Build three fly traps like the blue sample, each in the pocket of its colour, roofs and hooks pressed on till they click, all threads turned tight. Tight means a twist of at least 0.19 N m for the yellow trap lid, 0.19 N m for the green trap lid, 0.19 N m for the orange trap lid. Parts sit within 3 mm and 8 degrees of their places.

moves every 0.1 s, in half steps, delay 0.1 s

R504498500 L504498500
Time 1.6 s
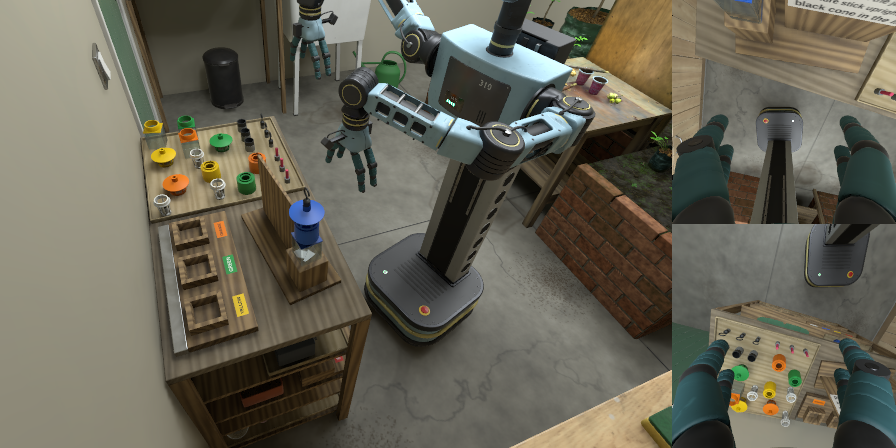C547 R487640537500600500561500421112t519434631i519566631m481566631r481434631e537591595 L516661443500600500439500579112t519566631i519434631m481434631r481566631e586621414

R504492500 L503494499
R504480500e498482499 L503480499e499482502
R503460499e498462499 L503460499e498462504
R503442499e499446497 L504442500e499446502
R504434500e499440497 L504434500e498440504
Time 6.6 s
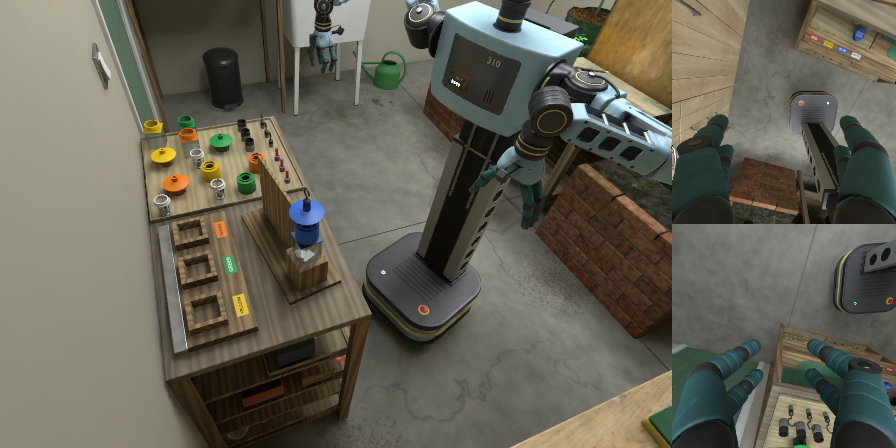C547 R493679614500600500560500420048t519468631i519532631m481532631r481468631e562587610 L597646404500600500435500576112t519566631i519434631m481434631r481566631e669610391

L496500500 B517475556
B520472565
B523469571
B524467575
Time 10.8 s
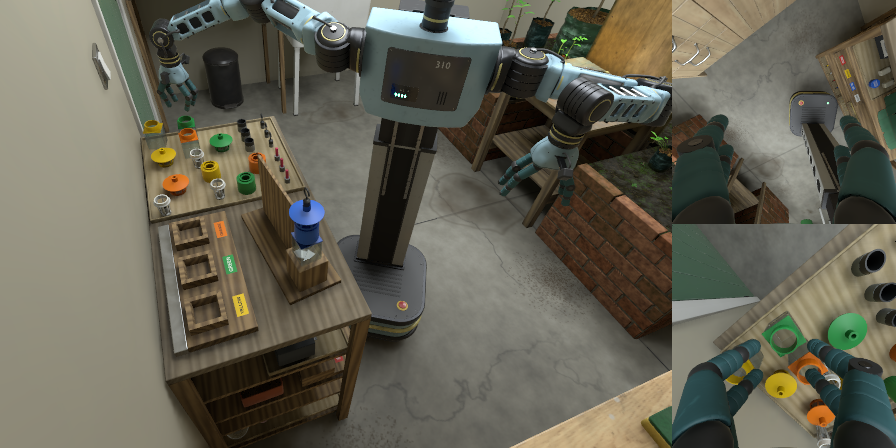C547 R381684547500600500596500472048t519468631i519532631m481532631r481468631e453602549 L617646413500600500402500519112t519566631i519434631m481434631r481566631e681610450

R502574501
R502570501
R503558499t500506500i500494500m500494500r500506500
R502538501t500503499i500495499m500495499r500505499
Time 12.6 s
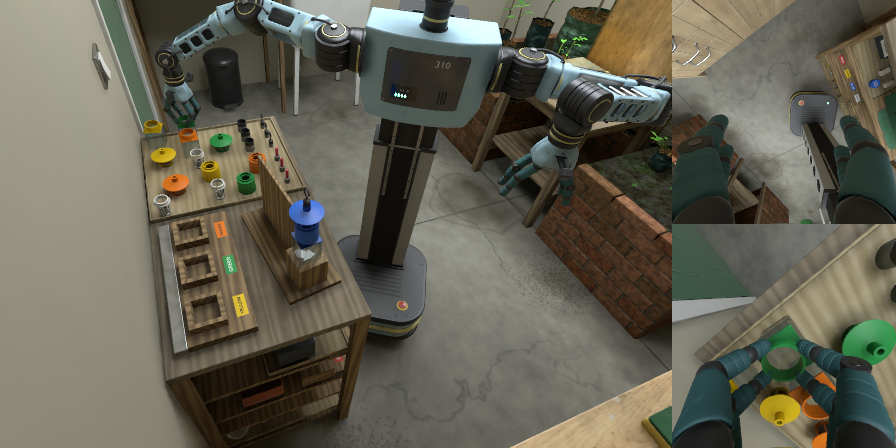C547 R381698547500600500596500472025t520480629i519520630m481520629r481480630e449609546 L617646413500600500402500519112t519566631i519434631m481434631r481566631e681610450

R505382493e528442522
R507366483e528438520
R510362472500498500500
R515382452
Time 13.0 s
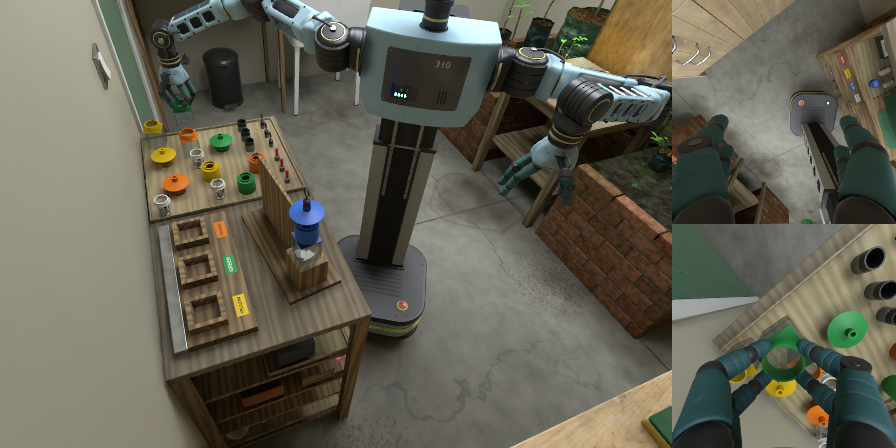C547 R381681546500600501596501472025t520480629i519520630m481520629r481480630e453601549 L617646413500600500402500519112t519566631i519434631m481434631r481566631e681610450

R522410436
R528448412
R534480391
R539500375
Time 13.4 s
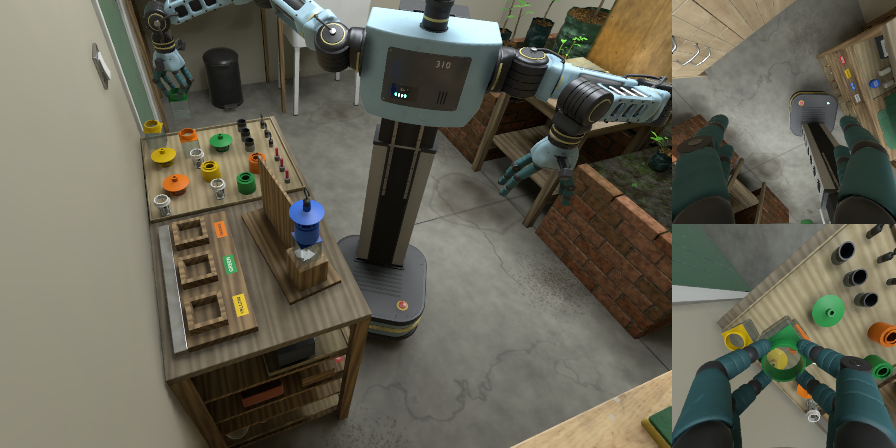C547 R384667535499600501596501473025t520480629i519520630m481520629r481480630e456592550 L617646413500600500402500519112t519566631i519434631m481434631r481566631e681610450

R543510364498498499500e489486480
R545514359e483494478
R545516359
R544516358
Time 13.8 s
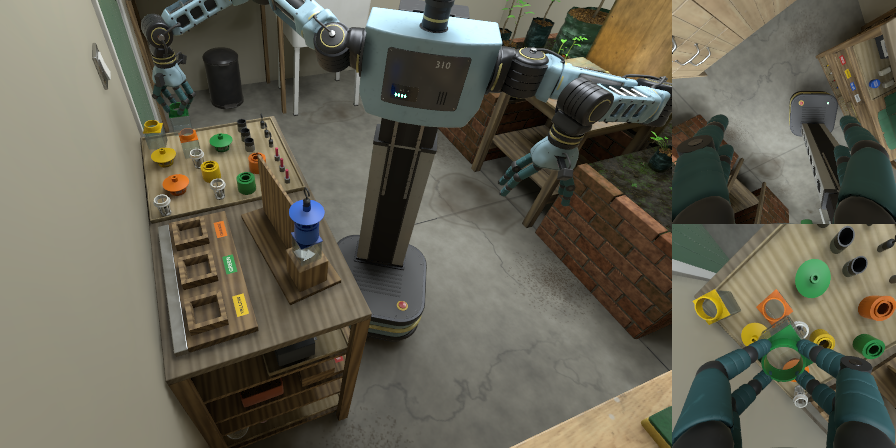C547 R390669514499600501596501473025t520480629i519520630m481520629r481480630e455588547 L617646413500600500402500519112t519566631i519434631m481434631r481566631e681610450

R545516359498498499500
R544516358
R545516359e460522451
R545516359
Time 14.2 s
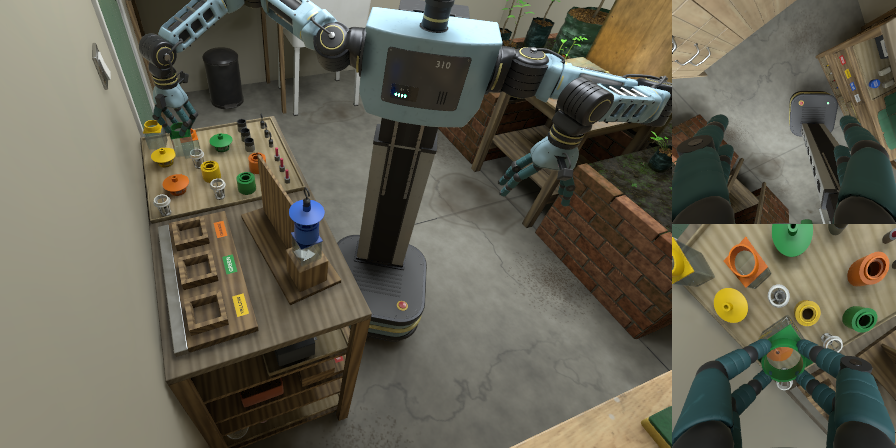C547 R396672492499600501597501474025t520480629i519520630m481520629r481480630e451589540 L617646413500600500402500519112t519566631i519434631m481434631r481566631e681610450

R545516359498498499500
R545516360i501459473m501460475r501541473
R545516360
R545516360
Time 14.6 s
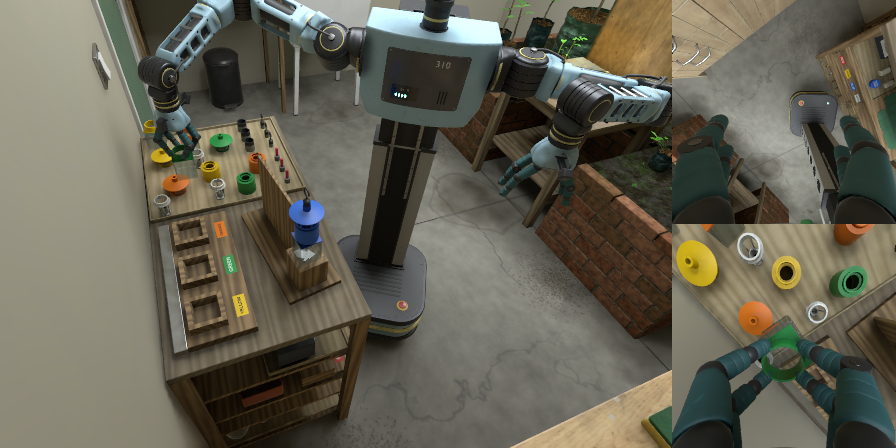C547 R403674470500600501597500475025t520480629i519520630m481519629r481480630e444594531 L617646413500600500402500519112t519566631i519434631m481434631r481566631e681610450

R545516359
R545514359i501459474m501461475r501541473
R545516360497498501500
R545516360
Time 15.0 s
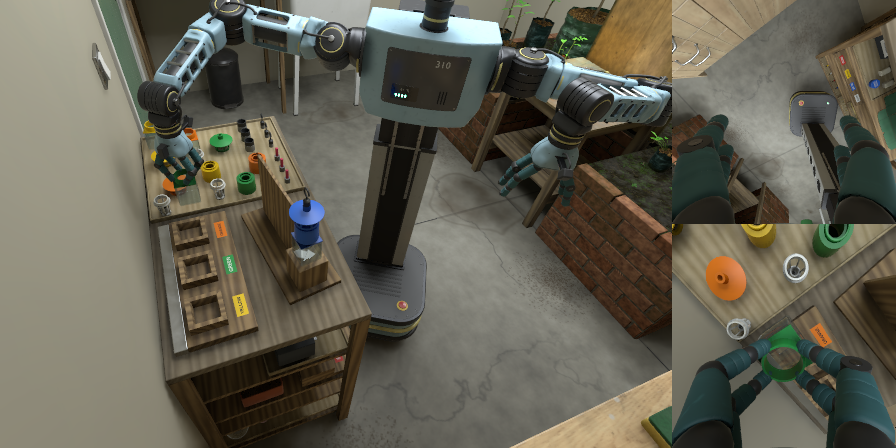C547 R409677447500600501597500475024t520480629i519520630m481519629r481480630e437604519 L617646413500600500402500519112t519566631i519434631m481434631r481566631e681610450

R545516360i501459474m501460475r501541473
R545516360t498525489i501459474m501460475r501541473
R545518360i501459474m501460475r501541473e522572368
R542520366i501459474m501460475r501541473e532554366
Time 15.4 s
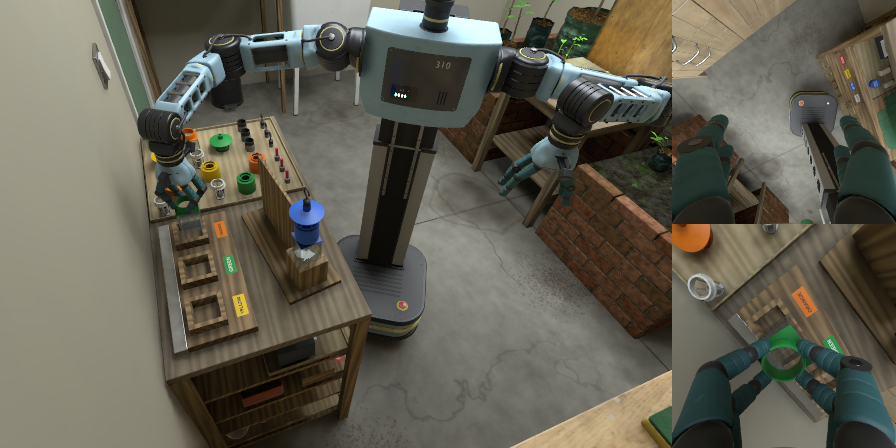C547 R415680425501600501597500476025t519480629i519520630m481519629r481480630e436620502 L617646413500600500402500519112t519566631i519434631m481434631r481566631e681610451

R540522376499498502500i501459474m501460475r501541473e540540372
R533520399i501459474m501460475r501541473
R526518426i501459474m501460475r501541473
R517516453i501459474m501460475r501541473
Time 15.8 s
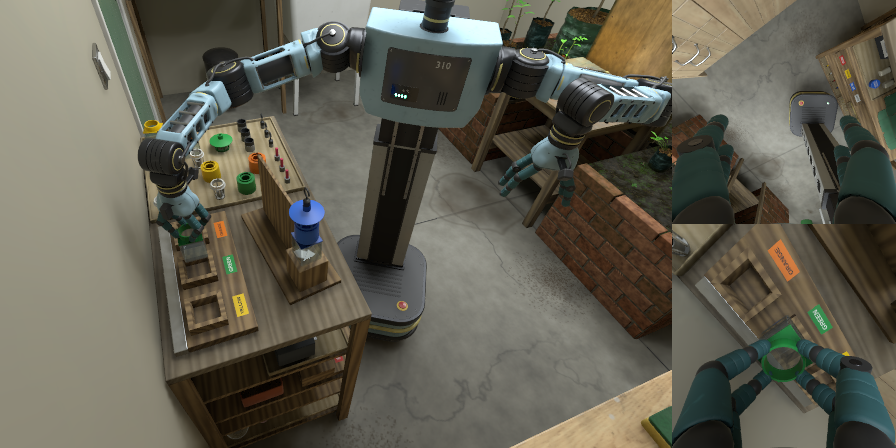C547 R421684407501600501597499476025t519479629i519520630m481520629r481480630e441628482 L617646413500600500402500519112t519566631i519434631m481434631r481566631e681610451

R510516472i501459473m501460475r501541473
R504516484i501459473m501460475r501541473
R500514494i501459473m501460475r501541473
R501510498i501459474m501460475r501541473
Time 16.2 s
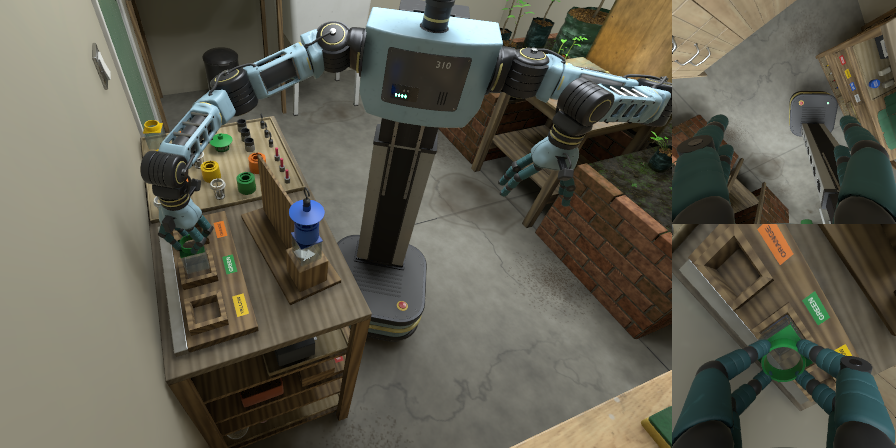C547 R422686401500600501597500476025t519479629i519520630m481520629r481480630e444630475 L617646413500600500402500519112t519566631i519434631m481434631r481566631e681610451

Ri501459474m502460475r501541473
Ri501459474m502460475r501541473
Ri502459473m502460475r501541473
Ri502459473m502460475r502541473
Ri502459474m502460475r502541473
R501500503i502459474m502460475r502541473
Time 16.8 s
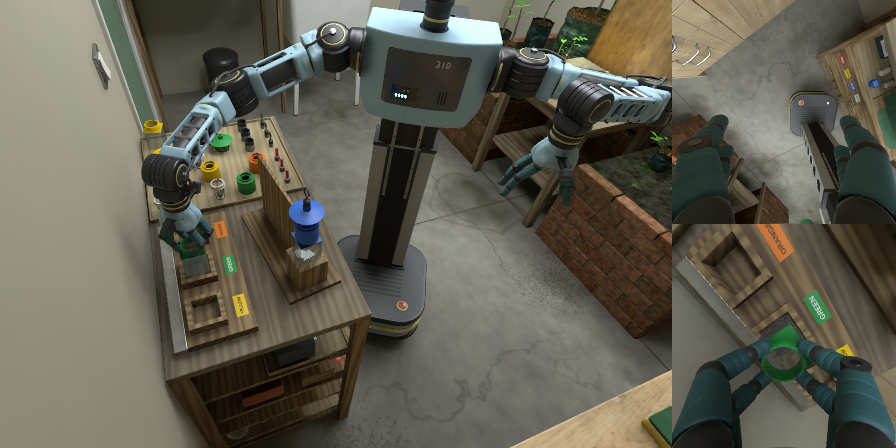C547 R422687401500600500597500476025t519479629i519520630m481520629r481480630e445630475 L617646413500600500402500519112t519566631i519434631m481434631r481566631e681610451

R500510500i502459474m502460475r502541473
R500522500i502459473m502460475r502541472
R500532500500498500500i502459473m502460475r502541472
R499534502i502459474m502460475r502541473
R502530501t499525489i502459474m502460475r502541473
